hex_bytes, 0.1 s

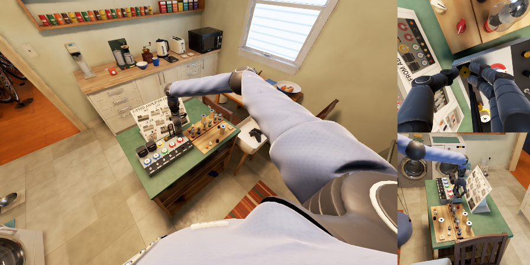R -161 806 722, 1 100 0, 30 0 -95, 19, tips 0 -22 177, 15 21 179, -15 20 178. Base. Head -17 49. Camera 1736, 1 76 65, 100 -1 0

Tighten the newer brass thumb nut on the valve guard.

7F77FB7F9803803598D0A8008008008008008008007E9800800800800800800
